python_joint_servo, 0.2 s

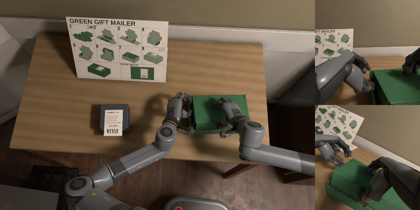R joints 50 48 -73 120 20 -61 90, 526 27 115, 5 29 -96, 98 15 10, 72, tips 16 1 123, 27 84 124, 6 94 124, -17 96 121. L joints 19 67 -57 116 -21 -37 132, 565 153 99, 42 -52 -75, -90 -33 -27, 37, tips 17 -20 124, 26 -74 124, 6 -73 125, -13 -40 67. Torso joints 661. Base. Camera 145 216 1213, 34 5 -94, 11 -99 -2
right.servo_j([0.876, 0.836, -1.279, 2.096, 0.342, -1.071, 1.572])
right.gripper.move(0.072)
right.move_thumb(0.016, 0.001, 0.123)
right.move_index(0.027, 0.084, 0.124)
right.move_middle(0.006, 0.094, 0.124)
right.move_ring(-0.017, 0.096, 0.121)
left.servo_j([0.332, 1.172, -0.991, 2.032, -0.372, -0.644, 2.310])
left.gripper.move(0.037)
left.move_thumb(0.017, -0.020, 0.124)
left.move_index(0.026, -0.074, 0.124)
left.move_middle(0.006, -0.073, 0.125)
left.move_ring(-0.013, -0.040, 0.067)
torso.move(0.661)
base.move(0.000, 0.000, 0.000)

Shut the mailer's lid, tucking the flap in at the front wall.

right.servo_j([0.972, 0.783, -1.303, 2.082, 0.496, -1.250, 1.510])
right.gripper.move(0.060)
right.move_thumb(0.017, 0.010, 0.124)
right.move_middle(0.006, 0.088, 0.124)
right.move_ring(-0.017, 0.093, 0.121)
left.servo_j([0.330, 1.156, -0.998, 2.018, -0.384, -0.649, 2.309])
left.gripper.move(0.048)
left.move_thumb(0.013, -0.009, 0.124)
left.move_middle(0.006, -0.073, 0.124)
